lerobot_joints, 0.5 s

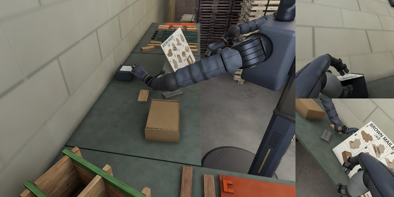R joints 82 63 -97 129 68 -37 15, 431 -117 955, 7 12 -99, 53 84 14, 31, tips 15 24 124, 24 70 125, 6 70 125, -10 40 66, -22 39 60. L joints 56 35 -92 59 116 51 -10, 763 269 899, 89 -21 -40, -45 -35 -82, 31, tips 15 -23 125, 24 -70 125, 7 -70 125, -10 -40 66, -21 -39 60. Torso joints 710. Base. Camera -246 991 1528, 64 -51 -58, -65 -76 -4
{"right_j1.pos": 82.1, "right_j2.pos": 62.9, "right_j3.pos": -97.0, "right_j4.pos": 128.7, "right_j5.pos": 67.7, "right_j6.pos": -37.0, "right_j7.pos": 14.9, "right_grip.pos": 32, "right_thumb_x.pos": 15.1, "right_thumb_y.pos": 23.9, "right_thumb_z.pos": 124.4, "right_index_x.pos": 23.7, "right_index_y.pos": 69.9, "right_index_z.pos": 125.3, "right_middle_x.pos": 6.2, "right_middle_y.pos": 70.0, "right_middle_z.pos": 125.5, "right_ring_x.pos": -10.0, "right_ring_y.pos": 40.5, "right_ring_z.pos": 66.2, "right_little_x.pos": -21.5, "right_little_y.pos": 39.1, "right_little_z.pos": 59.6, "left_j1.pos": 56.4, "left_j2.pos": 34.7, "left_j3.pos": -91.8, "left_j4.pos": 58.8, "left_j5.pos": 116.0, "left_j6.pos": 51.4, "left_j7.pos": -9.9, "left_grip.pos": 33, "left_thumb_x.pos": 15.1, "left_thumb_y.pos": -23.5, "left_thumb_z.pos": 124.7, "left_index_x.pos": 23.7, "left_index_y.pos": -69.6, "left_index_z.pos": 125.5, "left_middle_x.pos": 6.6, "left_middle_y.pos": -70.2, "left_middle_z.pos": 124.9, "left_ring_x.pos": -9.7, "left_ring_y.pos": -40.2, "left_ring_z.pos": 65.7, "left_little_x.pos": -21.4, "left_little_y.pos": -39.0, "left_little_z.pos": 60.0, "t1.pos": 709.7, "forward.pos": 0.0, "left.pos": 0.0, "turn_left.pos": 0.0}

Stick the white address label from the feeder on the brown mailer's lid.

{"right_j1.pos": 82.0, "right_j2.pos": 62.9, "right_j3.pos": -97.0, "right_j4.pos": 128.6, "right_j5.pos": 67.7, "right_j6.pos": -37.0, "right_j7.pos": 14.9, "right_grip.pos": 32, "right_thumb_x.pos": 15.2, "right_thumb_y.pos": 23.8, "right_thumb_z.pos": 124.4, "right_index_x.pos": 23.7, "right_index_y.pos": 69.3, "right_index_z.pos": 125.6, "right_middle_x.pos": 6.2, "right_middle_y.pos": 69.9, "right_middle_z.pos": 125.6, "right_ring_x.pos": -10.0, "right_ring_y.pos": 40.1, "right_ring_z.pos": 66.0, "right_little_x.pos": -20.8, "right_little_y.pos": 39.1, "right_little_z.pos": 59.7, "left_j1.pos": 56.7, "left_j2.pos": 33.8, "left_j3.pos": -91.8, "left_j4.pos": 56.2, "left_j5.pos": 115.1, "left_j6.pos": 50.2, "left_j7.pos": -8.1, "left_grip.pos": 27, "left_thumb_x.pos": 15.1, "left_thumb_y.pos": -28.5, "left_thumb_z.pos": 124.7, "left_index_x.pos": 23.7, "left_index_y.pos": -64.6, "left_index_z.pos": 125.5, "left_middle_x.pos": 6.6, "left_middle_y.pos": -66.2, "left_middle_z.pos": 125.9, "left_ring_x.pos": -9.7, "left_ring_y.pos": -40.2, "left_ring_z.pos": 65.7, "left_little_x.pos": -21.1, "left_little_y.pos": -39.8, "left_little_z.pos": 59.6, "t1.pos": 709.6, "forward.pos": -0.1, "left.pos": 0.0, "turn_left.pos": 0.0}
